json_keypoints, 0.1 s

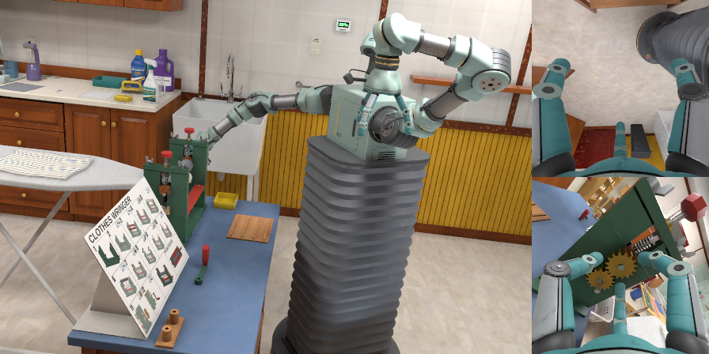R 563 -354 190, 46 89 -2, 83 -42 38, 57, tips 0 -37 146, 32 18 147, -32 18 146. L 271 408 528, 0 0 -100, 0 -100 0, 142, tips 0 82 147, 71 -41 147, -71 -41 147. Base. Camera 1041 1491 840, -37 -86 -35, -93 37 9
{"right": {"points": [508.1, -461.2, 192.3, 531.0, -338.4, 174.9, 595.0, -370.5, 204.5], "thumb": [0.0, -36.7, 146.4], "index": [31.7, 18.2, 146.5], "middle": [-32.2, 18.1, 146.3]}, "left": {"points": [271.4, 408.2, 648.0, 271.1, 327.0, 528.1, 271.1, 489.1, 527.9], "thumb": [0.0, 82.0, 146.6], "index": [71.1, -41.0, 146.5], "middle": [-71.1, -41.0, 146.5]}, "base": [0.0, 0.0, 0.000]}

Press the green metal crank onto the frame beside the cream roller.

{"right": {"points": [485.9, -470.5, 202.0, 511.6, -350.8, 171.7, 569.8, -377.4, 215.1], "thumb": [0.0, -36.5, 146.2], "index": [31.8, 18.3, 146.1], "middle": [-31.7, 17.8, 146.3]}, "left": {"points": [271.3, 407.7, 648.2, 271.0, 326.5, 528.3, 271.0, 488.6, 528.1]}}
